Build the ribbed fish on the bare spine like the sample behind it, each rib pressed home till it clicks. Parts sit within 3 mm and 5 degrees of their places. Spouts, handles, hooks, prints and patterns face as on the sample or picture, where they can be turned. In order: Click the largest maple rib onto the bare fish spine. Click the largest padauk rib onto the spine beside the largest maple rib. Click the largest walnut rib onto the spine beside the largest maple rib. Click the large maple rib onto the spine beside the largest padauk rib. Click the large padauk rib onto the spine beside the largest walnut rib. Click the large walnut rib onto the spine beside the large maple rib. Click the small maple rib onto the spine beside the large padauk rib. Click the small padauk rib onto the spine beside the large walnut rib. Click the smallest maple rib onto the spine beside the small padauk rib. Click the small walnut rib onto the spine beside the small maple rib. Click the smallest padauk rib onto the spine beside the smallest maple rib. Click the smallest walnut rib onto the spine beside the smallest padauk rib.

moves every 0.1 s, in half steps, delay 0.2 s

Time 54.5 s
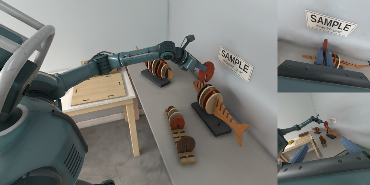C537 R534591259516508598599502484110e469635212 L566610436581555522526500404007e450596437

L500560498
L500550500
L500538500
L500530500500500502500
L500516500
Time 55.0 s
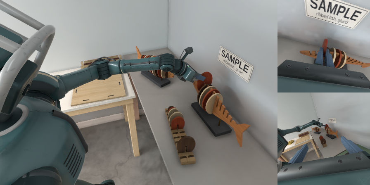C537 R534591259516508598599502484110e469635212 L566623436581555522526499404007e449602437

hold
hold
hold
L500518500
L500536500
L500546500
